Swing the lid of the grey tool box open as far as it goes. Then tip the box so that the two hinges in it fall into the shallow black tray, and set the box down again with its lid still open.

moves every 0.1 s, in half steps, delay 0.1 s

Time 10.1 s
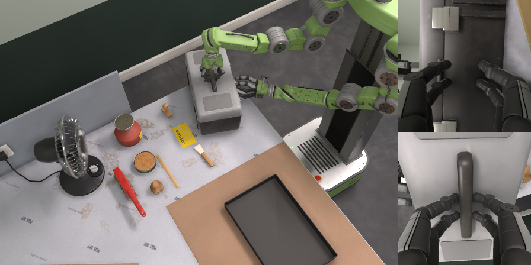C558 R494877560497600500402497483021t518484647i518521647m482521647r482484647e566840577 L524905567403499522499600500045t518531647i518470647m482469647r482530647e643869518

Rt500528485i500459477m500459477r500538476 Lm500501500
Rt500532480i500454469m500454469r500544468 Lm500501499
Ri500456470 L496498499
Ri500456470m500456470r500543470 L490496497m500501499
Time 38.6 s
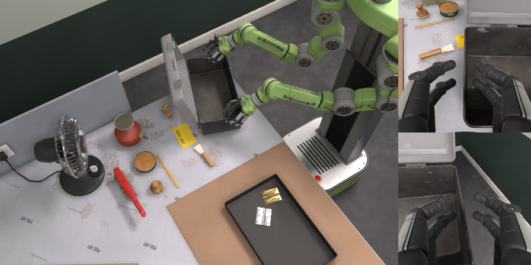C558 R490890610422563506497488599030t519477647i518524647m482522646r482477647e608881591 L513891513424564487483500599029t519522647i518477647m482477646r482523647e636864509

R592406527483480508500 L570408503499500510500
R581424523485480508500 L560424503500500508500
R552452515490486505500 L537452500498500506500
R521480506 L515480500
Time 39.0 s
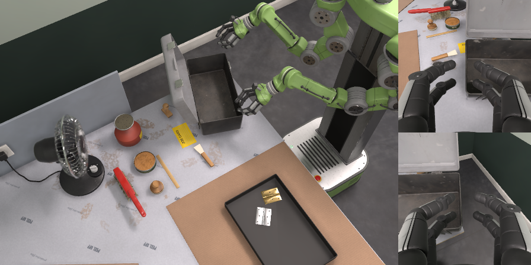C558 R508872614419558490486498599030t519477647i518524647m482523646r482477647e615877590 L526872514420558486483500599029t519522647i518477647m482477646r482523647e647862508

R504496501498498499500
hold
hold
hold
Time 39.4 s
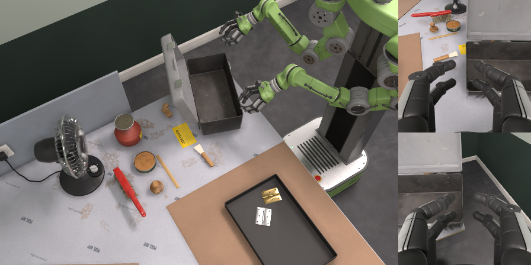C558 R510869615419557486483500598030t519477647i518524647m482523646r482477647e615876590 L528869514419557486483500599029t519522647i518477647m482477646r482523647e648862508

R504496499
hold
L504498501
hold
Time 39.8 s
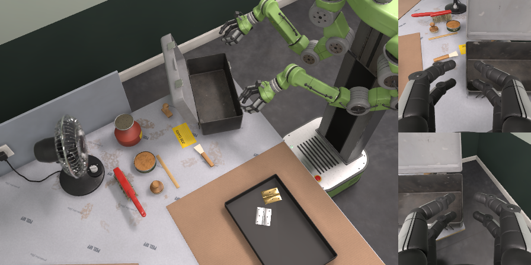C558 R510869615419557486483500598030t519477647i518524647m482523646r482477647e615876590 L528869514419557486483500599029t519522647i518477647m482477646r482523647e648862508

hold
hold
hold
hold
